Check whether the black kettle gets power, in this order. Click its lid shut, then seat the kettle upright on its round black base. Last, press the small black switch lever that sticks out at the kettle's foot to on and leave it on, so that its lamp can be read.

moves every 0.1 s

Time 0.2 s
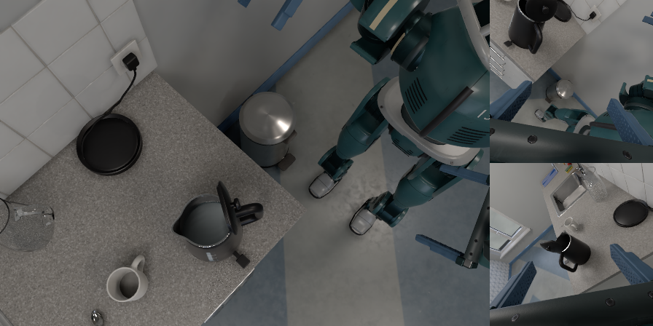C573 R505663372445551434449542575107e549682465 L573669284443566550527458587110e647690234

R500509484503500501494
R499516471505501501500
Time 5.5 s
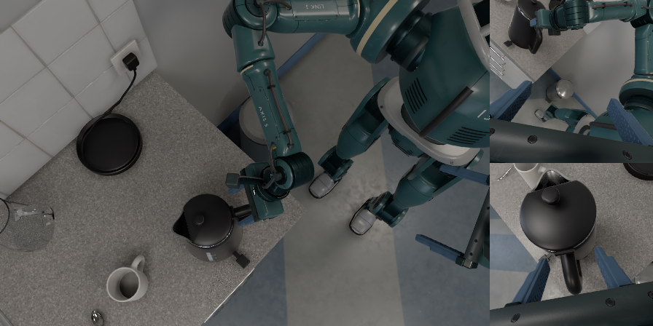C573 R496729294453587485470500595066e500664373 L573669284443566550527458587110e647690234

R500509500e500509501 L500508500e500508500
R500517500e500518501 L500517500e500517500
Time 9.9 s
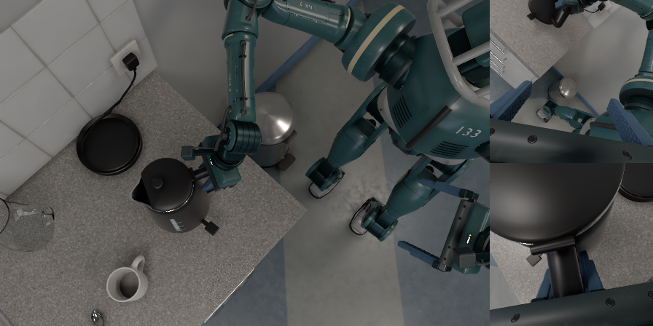C573 R472736312456588482461500592024e500679396 L573689284443566550527458586110e647710234

R459494535499499505500e503502530
R459494535
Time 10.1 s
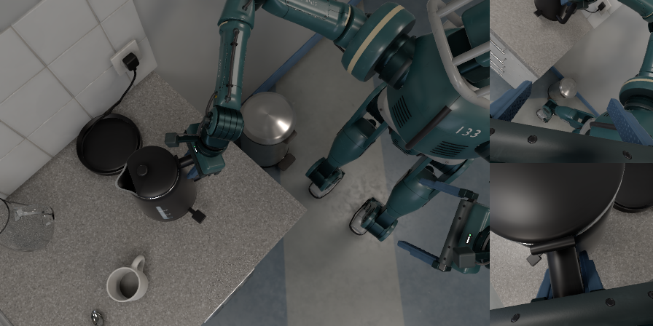C573 R463736320456588481460499592024e501680402 L573689284443566550527458586110e647710234

R458493536499499505500
R459493536
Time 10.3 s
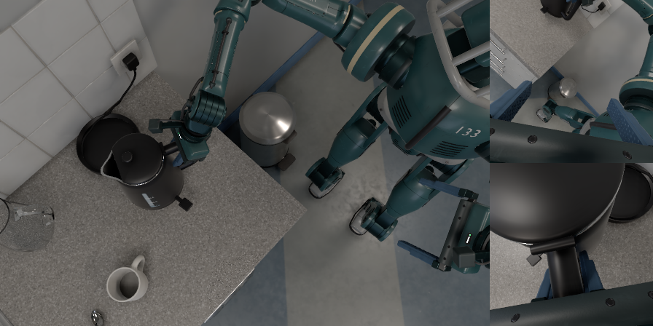C573 R454736327456588481459499591024e501682408 L573689284443566550527458586110e647710234

R459493535500500504500
R460494534500499504500
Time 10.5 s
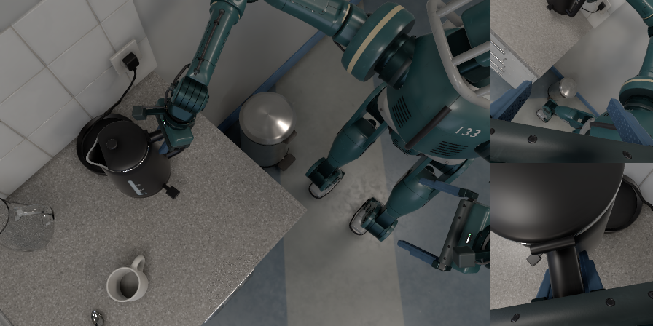C573 R446736334456588482459498591024e501684413 L573689284443566550527458587110e647710234

R459494535e499513513
R459494535499499505500e499513512
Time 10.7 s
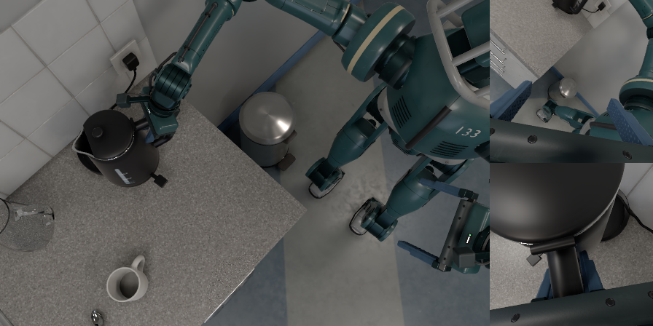C573 R437736342456588482458498591024e501687415 L573689284443566550527458587110e647710234

R461494534e498509507
R466495529e498507504
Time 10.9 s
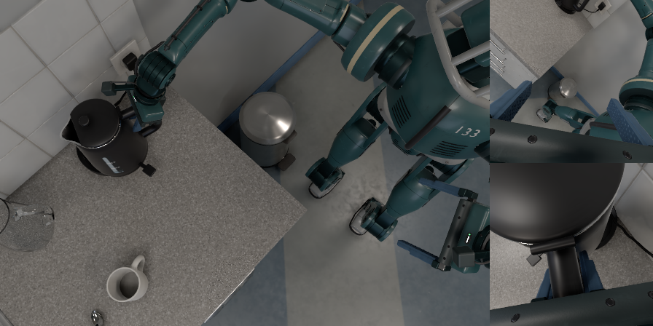C573 R428736348457588481457498590024e501689417 L573689284443566550527458587110e647710234

R474499523498500505500e498505502
R483504514e498502500
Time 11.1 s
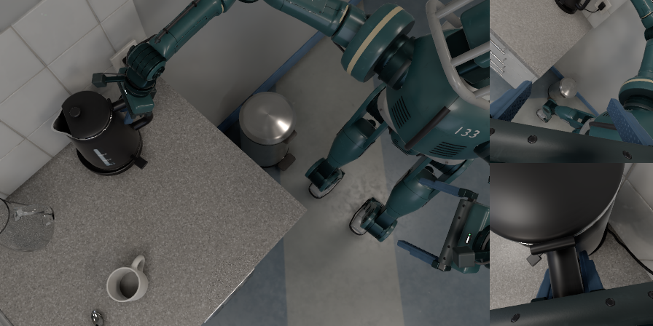C573 R423738353456588481457498590024e501690417 L573689284443566550527458587110e647711234

R491507507e497501500
R496509504499500505500e497503501
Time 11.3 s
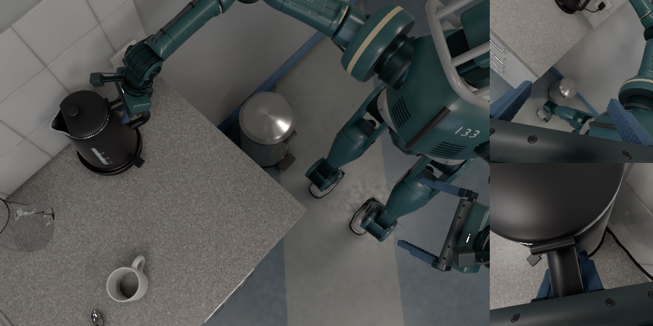C573 R421741354456588481457497590024e501690416 L573689284443566550527458587110e647710234

R499509503e497504502
R499506502e497503501
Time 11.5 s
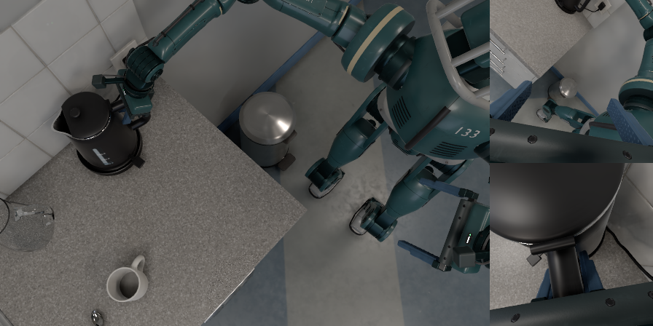C573 R421743354455587481457497590024e501691417 L573689284443566550527458587110e647711234

R500506501e497501500
R501506501
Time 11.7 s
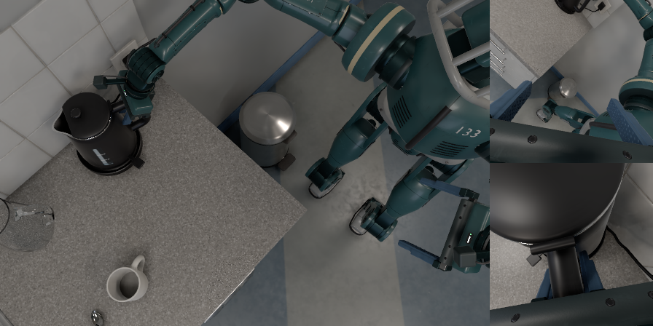C573 R421744354454587481457497590024e501690417 L573689284443566550527458587110e647710234

hold
R500503500
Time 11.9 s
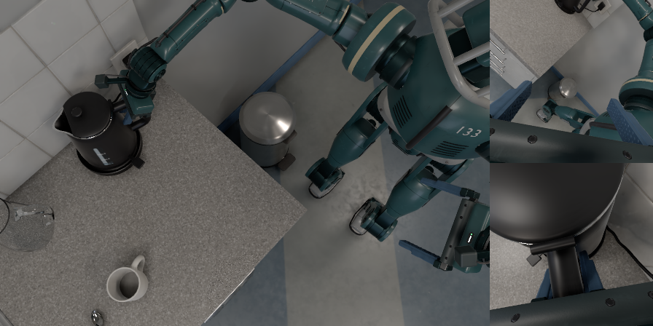C573 R421745355453586480457498590024e501691418 L573689285443566550527458587110e647710234

hold
hold
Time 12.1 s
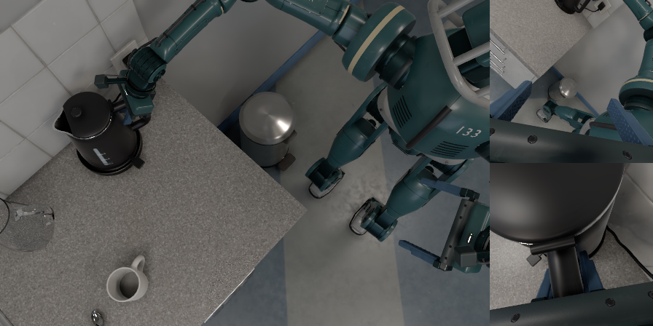C573 R421745355453586480457497590024e501691418 L573689284443566550527458587110e647710234

R500505499501499499510
R500503499500500500531
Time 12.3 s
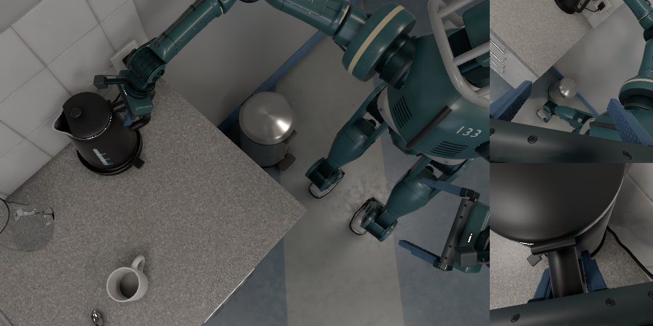C573 R421745354454587480457498590033e501691417 L573689284443566550527458587110e647710234

hold
hold
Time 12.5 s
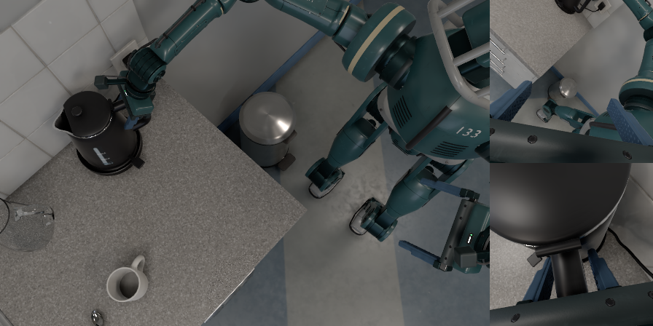C573 R421745354453586480457498590051e501691417 L573689284443566550527458587110e647710234

R500502501
hold
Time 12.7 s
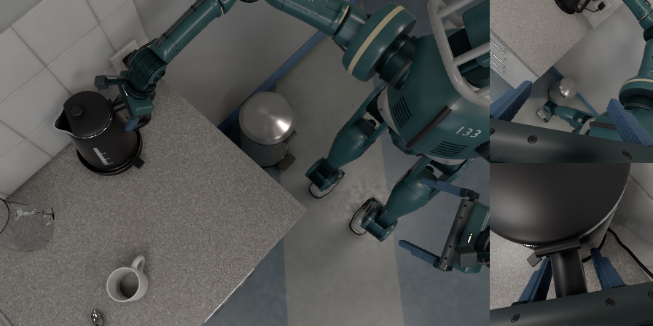C573 R421745354453586480457498590055e501691417 L573689284443566550527458587110e647710234

hold
hold
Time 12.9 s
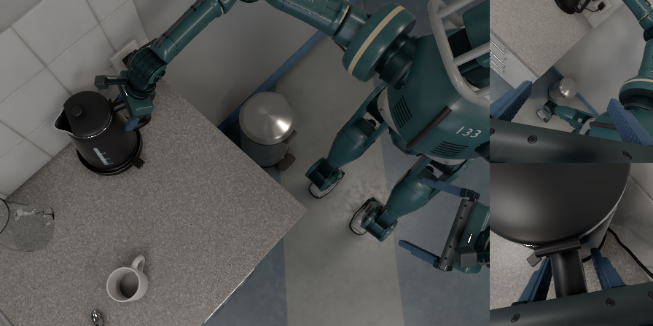C573 R421745354453586480457498590055e501691417 L573689284443566550527458587110e647710234

R509501505499500501500
R520501510498500502500
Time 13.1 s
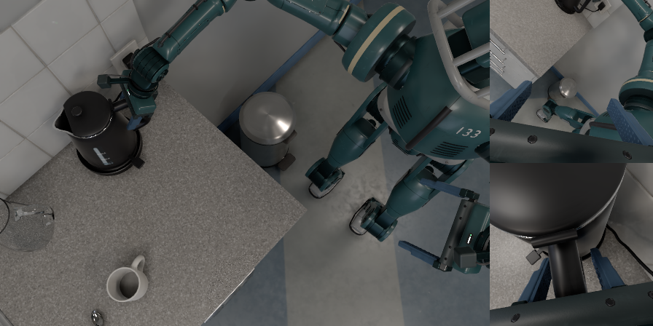C573 R423745356452586480457498590055e502691419 L573689284443566550527458586110e647710234

R532501515497500504500
R539501517496500505500
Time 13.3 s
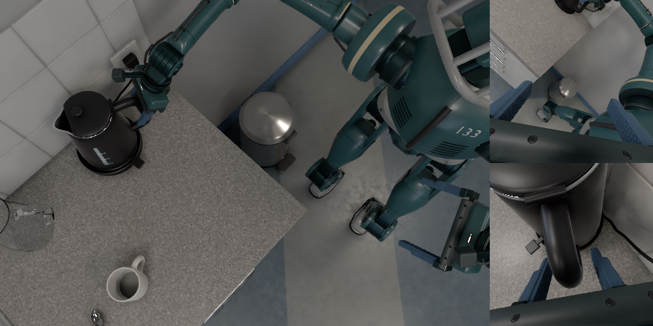C573 R431745359449583478457498590055e505695428 L573689284443566550527458586110e647710234

R543502516496500505500
R542503512496502506478
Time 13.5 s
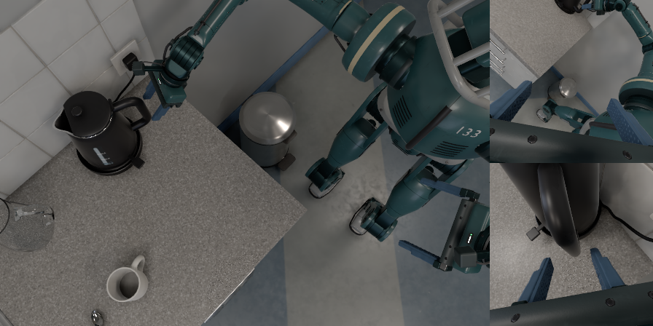C573 R440745362446580475458499591055e510703437 L573689284443566550527458586110e647710234

R528508497496507509500
R514512480497511510461
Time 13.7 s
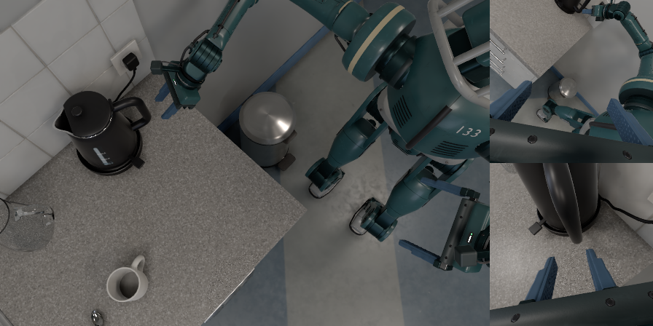C573 R445747361439575476463500593038e513711442 L573689285443566550527458587110e647710234

R503515467497513510500
R497515463497514510466e475456456
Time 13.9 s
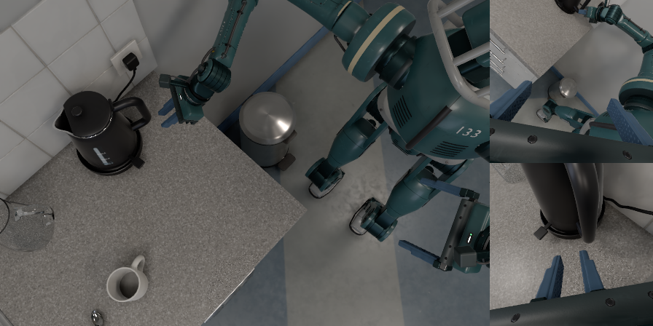C573 R445750354432571481473499596020e509703437 L573689284443566550527458587110e647710234

R491516461497515509500e473460441
R487517460498515507500e476462428
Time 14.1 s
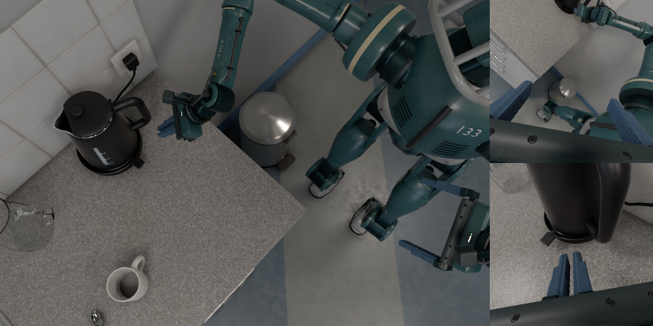C573 R443754345426566488483499599002e503695425 L573689285443566550527458587110e647710234

R482516461499514504500e483466420
R479513466499512502500e492474424
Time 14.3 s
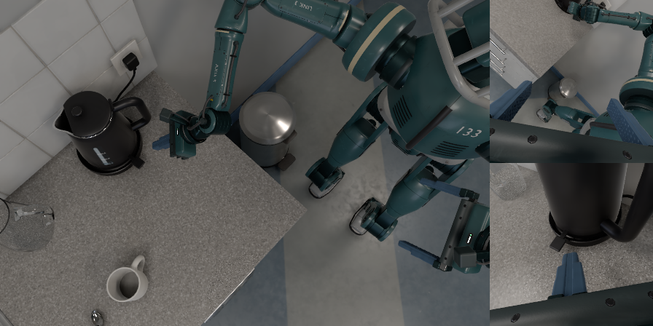C573 R439758338424565495493499600000e499687408 L573689284443566550527458587110e647710234

R482509474499510501500e497487442
R487506482499507501500
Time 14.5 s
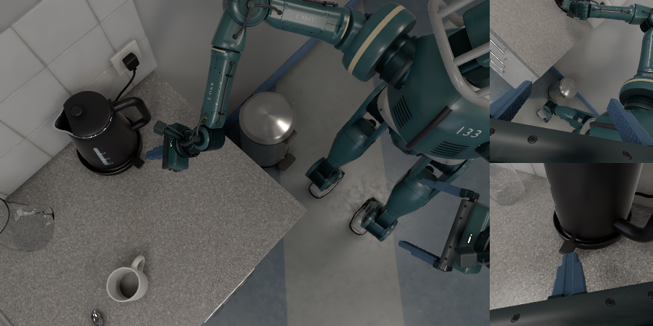C573 R435760333424564500500500600000e498684395 L573689284443566550527458587110e647710234

R493503491
R498501498500501500500
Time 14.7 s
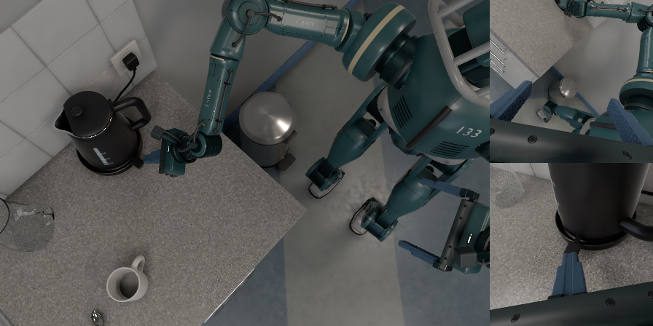C573 R434761331423564501501500600000e498685390 L573689284443566550527458587110e647710234

hold
hold
R491503500
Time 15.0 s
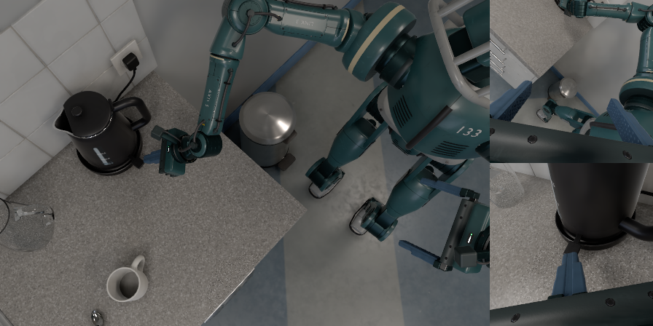C573 R434761331423564501501500600000e498685390 L573689284443566550527458587110e647710234

R482505501500499500500
R480508501
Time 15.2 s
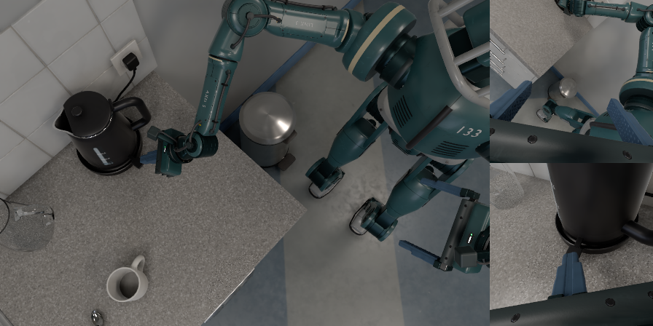C573 R431762331423564501501500600000e497686390 L573689284443566550527458587110e647710234

R483508501
R490510500
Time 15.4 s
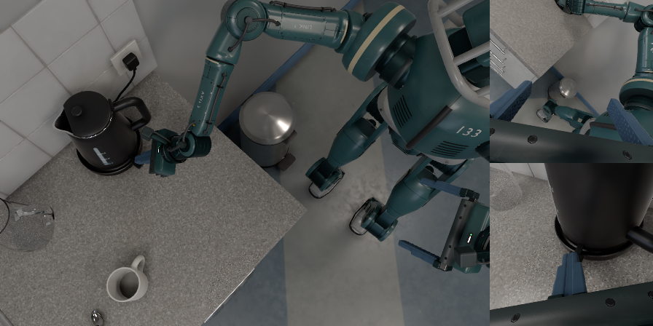C573 R427764331424564501501500600000e497688388 L573689284443566550527458587110e647710234

R495510500
R498511500
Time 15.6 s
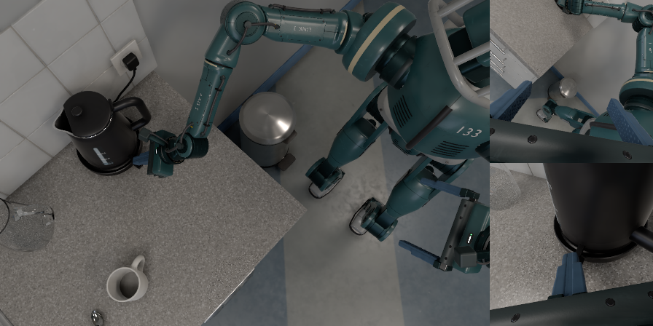C573 R426766331424564500501500600000e497689387 L573689284443566550527458587110e647710234

R499510500
R500507500
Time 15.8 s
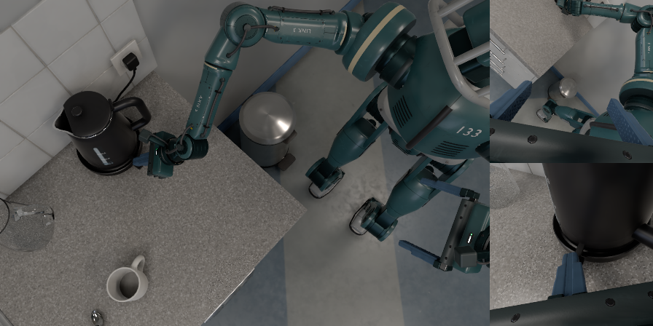C573 R426768331423564500501500600000e496690387 L573689284443566550527458587110e647710234

hold
hold
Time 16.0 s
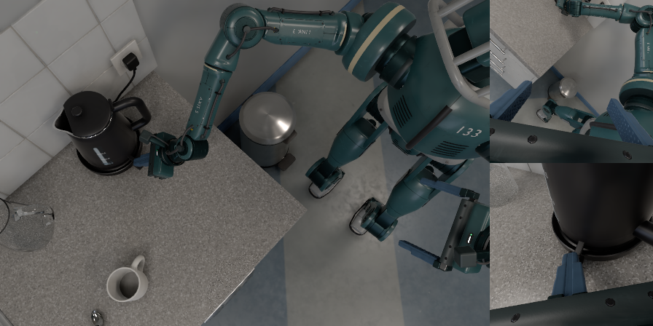C573 R426769331424564500501500600000e496691386 L573689284443566550527458587110e647710234

R503489500
R507477500500500500520
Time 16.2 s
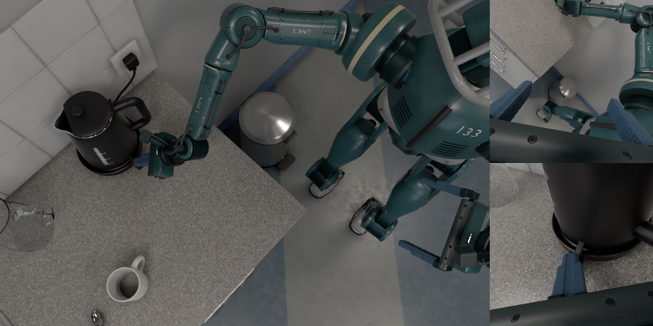C573 R426767331423564500501500600000e496690387 L573689284443566550527458587110e647710234

R515465500
R523459499500500499540
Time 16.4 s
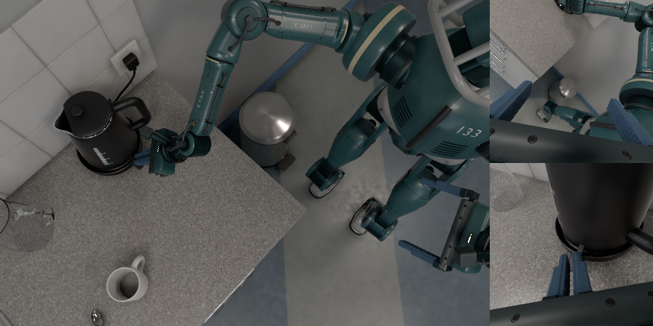C573 R429760331423564500501500600011e498685390 L573689284443566550527458587110e647710234

R531458499500500499540
R536460499500500500540
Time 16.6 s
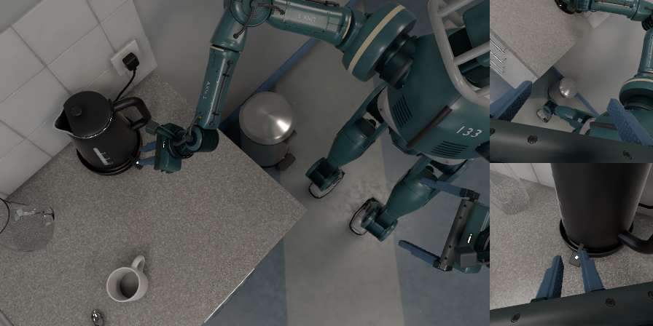C573 R435751331424565500500500600029e500680393 L573689284443566550527458586110e647710234

R537463499500500500540
R534465499500500500540
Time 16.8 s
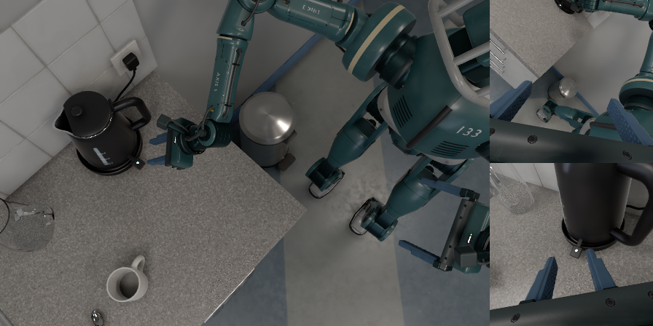C573 R443743331423564500500500600047e502675397 L573689284443566550527458586110e647710234

R527472500500500499540
R520480500500500499540
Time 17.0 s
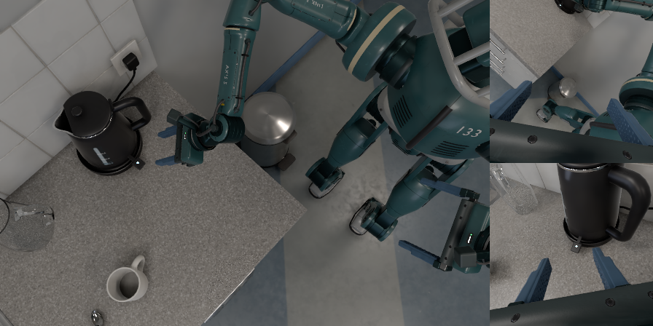C573 R449737331423564500500500600065e504671399 L573689284443566550527458586110e647710234

R510491500500501500540
R503497499500501500536
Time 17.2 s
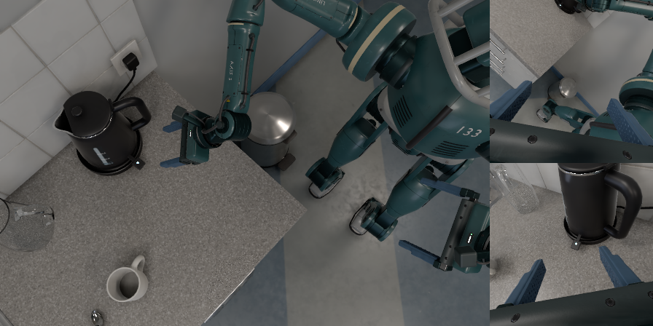C573 R451734331423564500500500600083e505670400 L573689284443566550527458586110e647710234

hold
R500500500
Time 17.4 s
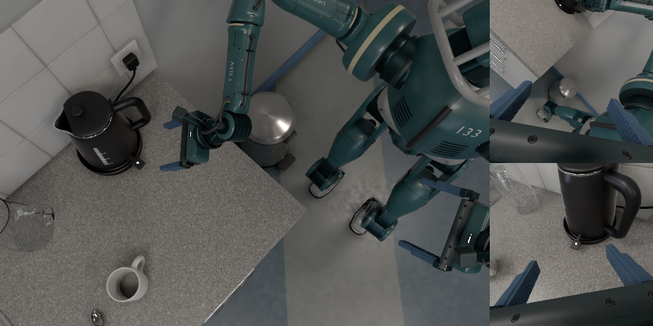C573 R451734331424565500501500600101e505670400 L573689284443566550527458587110e647710234

hold
hold
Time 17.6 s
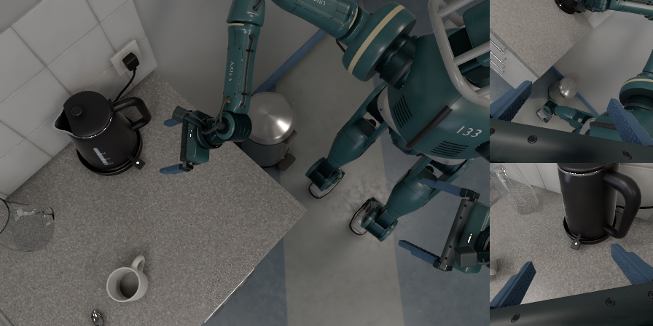C573 R451734331424565500501500600110e505670400 L573689284443566550527458587110e647710234

hold
hold
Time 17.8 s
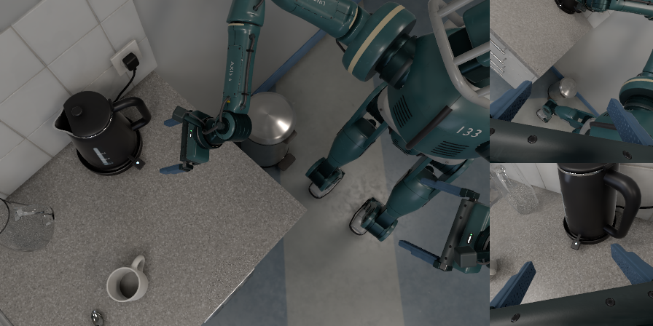C573 R451734331424565500501500600110e505670400 L573689284443566550527458587110e647710234

hold
hold
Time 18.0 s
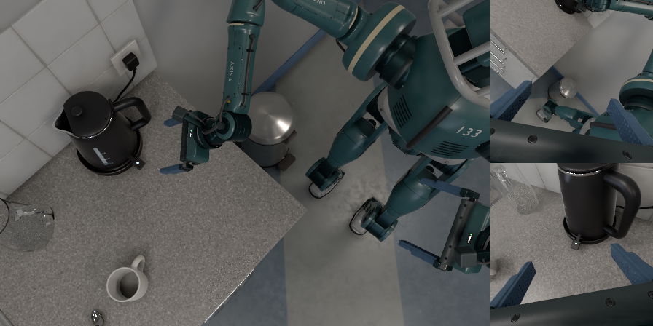C573 R451734331424565500501500600110e505670400 L573689284443566550527458587110e647710234

hold
hold
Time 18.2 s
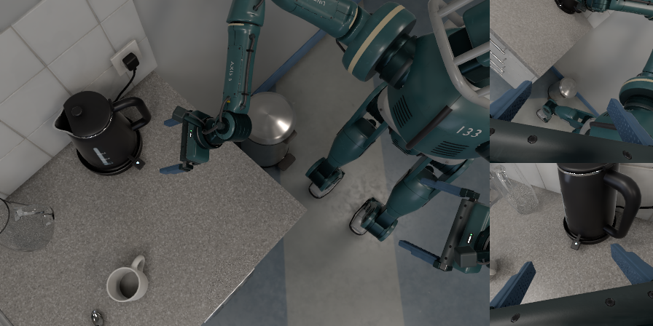C573 R451734331424565500501500600110e505670400 L573689284443566550527458587110e647710234

done
